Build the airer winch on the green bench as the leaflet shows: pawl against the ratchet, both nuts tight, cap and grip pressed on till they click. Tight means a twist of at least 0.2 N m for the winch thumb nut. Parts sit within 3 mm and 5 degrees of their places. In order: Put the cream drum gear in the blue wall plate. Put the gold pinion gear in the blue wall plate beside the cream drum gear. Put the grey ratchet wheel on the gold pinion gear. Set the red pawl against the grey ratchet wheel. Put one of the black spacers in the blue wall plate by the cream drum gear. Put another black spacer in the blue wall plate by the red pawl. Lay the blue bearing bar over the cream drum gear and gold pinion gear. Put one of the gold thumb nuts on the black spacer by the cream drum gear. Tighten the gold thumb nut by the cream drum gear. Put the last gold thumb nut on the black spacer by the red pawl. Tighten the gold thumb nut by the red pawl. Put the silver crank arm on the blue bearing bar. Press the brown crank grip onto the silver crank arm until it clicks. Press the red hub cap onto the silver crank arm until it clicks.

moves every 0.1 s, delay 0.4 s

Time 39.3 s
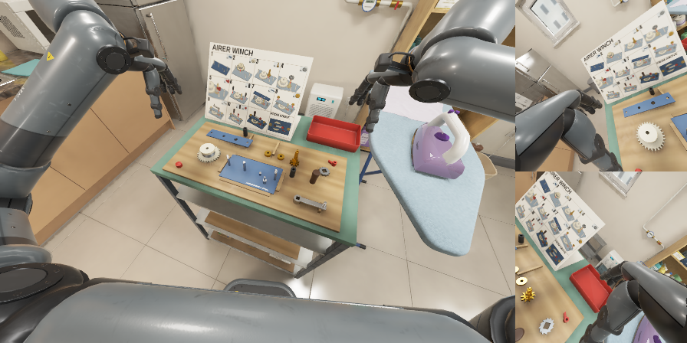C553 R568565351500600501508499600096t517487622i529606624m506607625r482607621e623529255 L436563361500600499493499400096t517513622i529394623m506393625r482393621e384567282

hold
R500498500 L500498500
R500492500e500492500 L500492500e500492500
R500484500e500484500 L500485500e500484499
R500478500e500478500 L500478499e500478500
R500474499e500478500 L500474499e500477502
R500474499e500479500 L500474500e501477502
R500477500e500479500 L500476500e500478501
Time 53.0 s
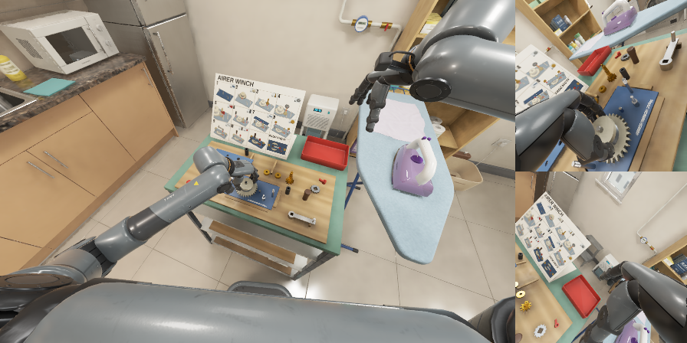C553 R568565351500600501508499600096t517487622i529606623m506607625r482607621e623529255 L486641345499600501423500436046t517484623i526422625m506422625r487458557e404606269

Rr505438458
Rr503458448
Rr501485460
hold
Rr500500495
Rt500503501i500498501m500497500r500500498 Lt502485498i499508499m500508498
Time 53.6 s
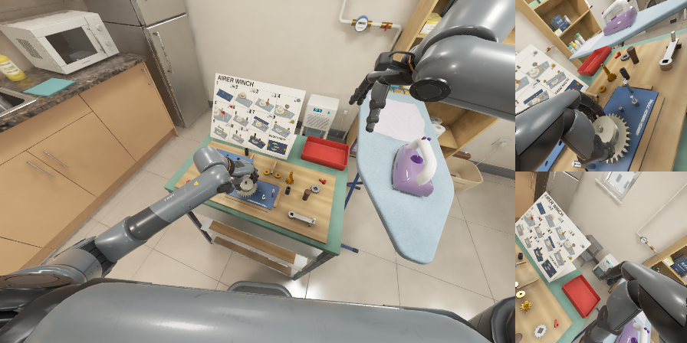C553 R568565351500600501508499600096t517487622i529606623m506607625r485568617e623529255 L486641345499600501423500436046t517484623i526422625m506422625r486457556e404606269

Rt500508502i499492501m500492500 Lt501495500i500503500m500503500
Rt500512502i499489501m500488500 Lt500501500i500499500m500499500
Rt500511501i499488500m500488500 Lt500501500i500499500m500499500
Rt500511500i499489500m500488500 Lt500501500i500498500m500498500
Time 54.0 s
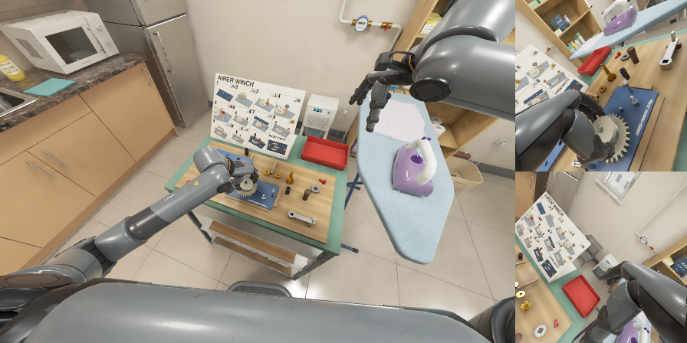C553 R568565351500600501508499600096t517487622i529606623m506607625r487540568e623529255 L486641345499600501423500436046t517484623i526422625m506422625r486457556e404606269

Rt500509500i499488500m500488500 Lt500502500i500498500m500498500
Rt500510500i499488500m500488500 Lt500506500i501494500m500495500r500501502
Rt500511500i499489500m500488500 L500500500t500506500m500494500r500501505
Rt500510500i499488500m500488500 Lr500501505
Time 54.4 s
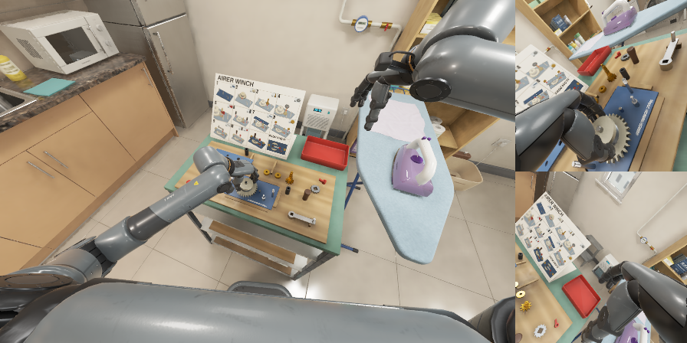C553 R568565351500600501508499600080t517498624i528594625m506595625r487540567e623529255 L486641345499600501423500436049t517486624i527420625m506420625r486457556e404606269

Rt500509500i499490500m500489500 Lm500498500r500501505
Rt500509500i499495500m500495500 Lr500501505
Rt500499500m500499500 Lr500501504
Rt500509498i499493499m500494498r500500499 Lr500501503
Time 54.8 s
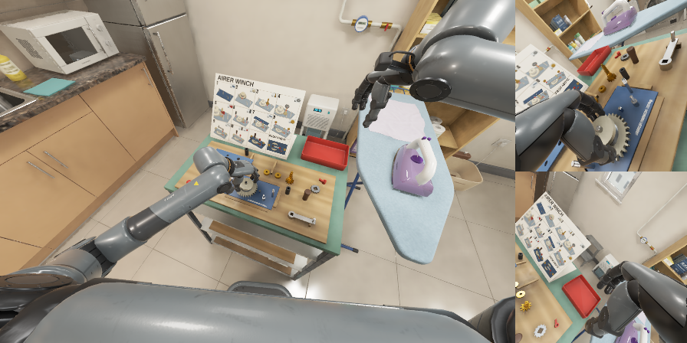C553 R568565351500600501508499600053t517510624i527579625m506580625r487540567e623529255 L486641345499600501423500436059t517491624i527415625m506416625r487458558e404606269

Rt500502500i500498500m500498500r500501500
Rt500505499i500498499r500501500
Rt501514497i500495499m500494499r500500498 Lr500500501
Rt500502500i500501500m500499500r500499500 L500499500
